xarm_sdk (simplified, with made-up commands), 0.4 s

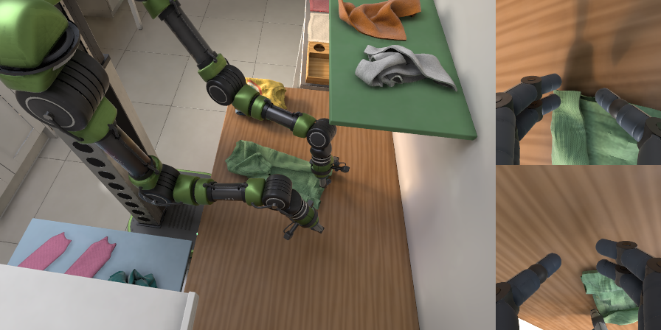R 617 -223 858, 21 18 -96, -88 47 -11, 34, tips 0 -26 145, 12 26 146, -12 25 146. L 703 -18 837, 43 25 -86, -23 -90 -38, 34, tips 0 26 145, 12 -25 147, -12 -25 147. Base. Camera 478 -573 1766, -7 51 -86, 99 14 0
right.set_servo_cartesian([616.9, -223.2, 857.8, -173.7, 14.8, -116.5])
right.set_gripper_position(232)
right.move_thumb(0.0, -26.0, 145.1)
right.move_index(11.5, 25.6, 146.3)
right.move_middle(-11.5, 25.5, 146.4)
left.set_servo_cartesian([702.5, -17.9, 837.4, -156.3, -19.2, -22.7])
left.set_gripper_position(228)
left.move_thumb(0.0, 26.0, 145.2)
left.move_index(11.5, -25.0, 147.0)
left.move_middle(-11.5, -25.0, 147.1)
base.move(0.0, 0.0, 0.0)

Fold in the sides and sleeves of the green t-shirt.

right.set_servo_cartesian([617.0, -223.2, 857.8, -173.7, 14.8, -116.5])
right.set_gripper_position(234)
right.move_thumb(0.0, -27.1, 145.3)
right.move_index(11.5, 25.0, 146.3)
right.move_middle(-11.5, 25.8, 146.6)
left.set_servo_cartesian([691.9, -8.4, 835.3, -154.9, -18.3, -23.0])
left.set_gripper_position(231)
left.move_thumb(0.0, 26.0, 145.1)
left.move_index(11.5, -24.3, 146.9)
left.move_middle(-11.5, -25.2, 147.0)
base.move(-0.1, 0.0, 0.0)
